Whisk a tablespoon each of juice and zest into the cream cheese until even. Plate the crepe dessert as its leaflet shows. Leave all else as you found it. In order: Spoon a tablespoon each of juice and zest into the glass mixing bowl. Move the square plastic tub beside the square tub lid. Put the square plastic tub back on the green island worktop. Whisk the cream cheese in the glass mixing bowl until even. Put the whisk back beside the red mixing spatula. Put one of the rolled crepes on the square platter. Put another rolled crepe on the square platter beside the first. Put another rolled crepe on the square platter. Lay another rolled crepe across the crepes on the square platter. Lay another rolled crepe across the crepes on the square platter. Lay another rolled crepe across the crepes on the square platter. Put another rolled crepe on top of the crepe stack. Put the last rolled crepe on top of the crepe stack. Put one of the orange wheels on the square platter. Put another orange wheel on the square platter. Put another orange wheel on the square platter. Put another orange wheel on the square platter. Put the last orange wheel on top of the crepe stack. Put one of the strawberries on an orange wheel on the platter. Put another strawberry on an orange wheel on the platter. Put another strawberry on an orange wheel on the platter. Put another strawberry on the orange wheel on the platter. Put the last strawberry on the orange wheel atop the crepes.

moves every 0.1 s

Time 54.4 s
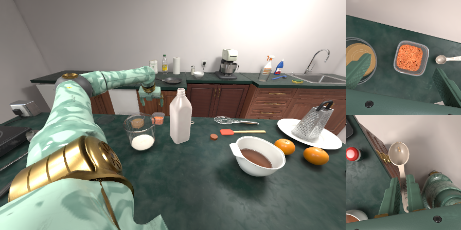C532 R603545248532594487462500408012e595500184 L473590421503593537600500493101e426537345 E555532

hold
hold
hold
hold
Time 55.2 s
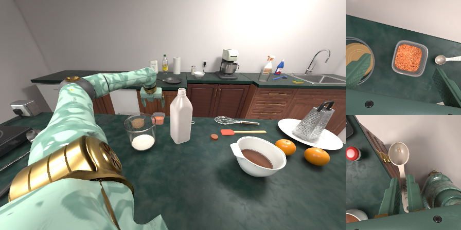C532 R603545248532594487462500408012e596500183 L476592421503593537600500493101e427540346 E555532

L510516500
L506511500
hold
hold
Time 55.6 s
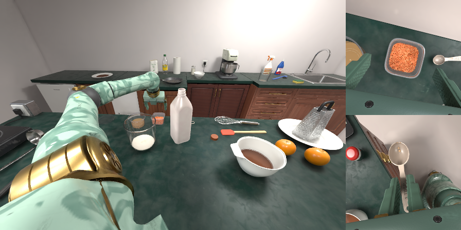C532 R603545248532594486462500408012e596500183 L479596421503593537600500493101e428547347 E555532

hold
hold
L501511502500501500500
L503522504501502501500
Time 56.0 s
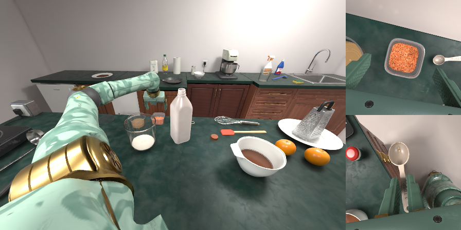C532 R603545248532594487462500408012e596500183 L479597421503593537600500493101e429548347 E555532

L504529506501503501500
L504529507
L502526505500501500500
L501522502
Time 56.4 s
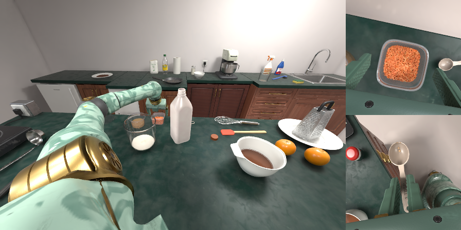C532 R603545248532594487462500408012e596500183 L480610423503593537599501490101e432558348 E555532

L500519501
L500517501
L499510501
hold
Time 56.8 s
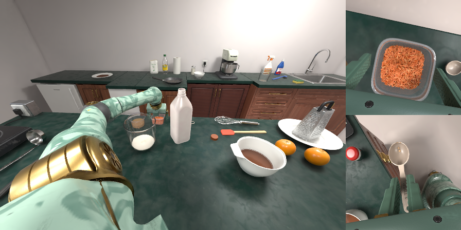C532 R603545248532594487462500408012e596500183 L480616424503593537599501490101e433561348 E555532

hold
L500499500500500500497
hold
L500500500500500500497
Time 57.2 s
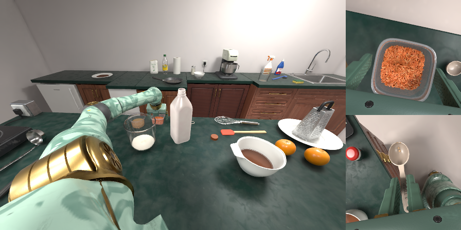C532 R603545248532594487462500408012e595500183 L480617424503593537599501490098e433562348 E555532

hold
L500499499500500500497
hold
L500499500500500500497
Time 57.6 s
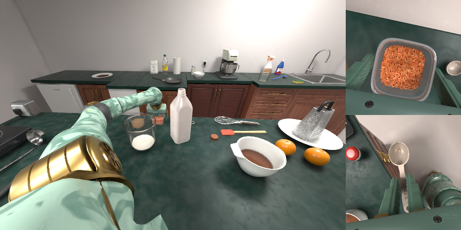C532 R603545248532594487462500408012e596500183 L480617424503593537599501490093e433562348 E555532

hold
L500499500500500500497
hold
L499500499500500500497
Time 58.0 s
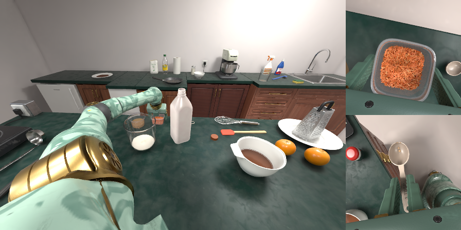C532 R603545248532594487462500408012e596500183 L481617424503593537599501490087e433562348 E555532

L499500499
L500499500500500500497
L500499500
L500500499500500500497
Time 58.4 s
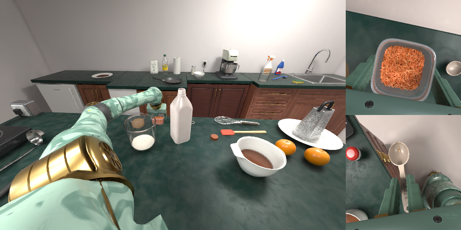C532 R603545248532594487462500408012e596500183 L481617424503593537599501490081e433562348 E555532

hold
L500499500501500500497
hold
L500497500
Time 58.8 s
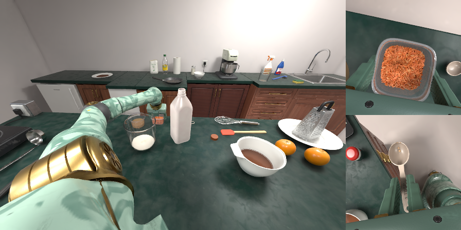C532 R603545248532594487462500408012e596500183 L480617424503593538599501490077e433561348 E555532

L500487498
L500474497
L499462496
L499457496
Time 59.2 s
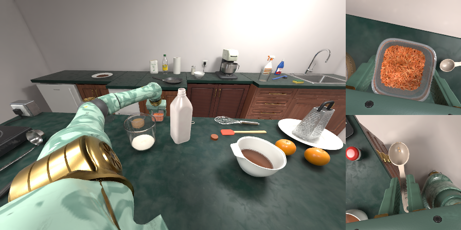C532 R603545248532594486462500408012e596500183 L480608423503593538599501490076e431556348 E555532

L499459496
L500468497
L500481499
hold
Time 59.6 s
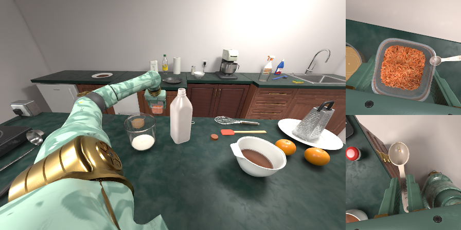C532 R603545248532594487462500408012e596500183 L480595422503593538599501489077e430552348 E555532

hold
hold
L500499499
hold
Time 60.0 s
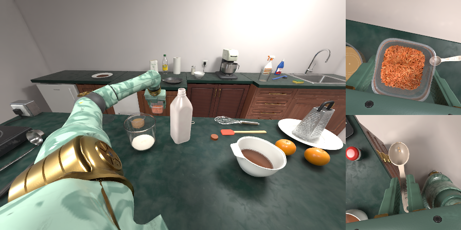C532 R603545248532594487462500408012e596500183 L480594422503593538599501489076e431552348 E555532

R499500500 L500497499
R495500505500499500500 L499487500
R491500511500498500500 L499475500
R487500516500497500500 L500471500
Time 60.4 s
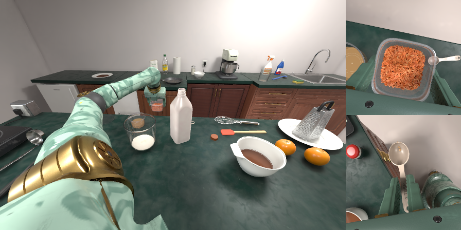C532 R601546250532594487463500407012e595500186 L480589422503593538599501490076e431552348 E555532

R485501518500497500500 L500474500
R490501512 L500483500
R496500505
hold
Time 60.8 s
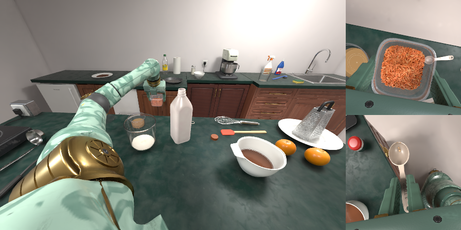C532 R597546255532594487465499406012e594499191 L480582422503593537599501489076e434554349 E555532

hold
hold
hold
B499501504
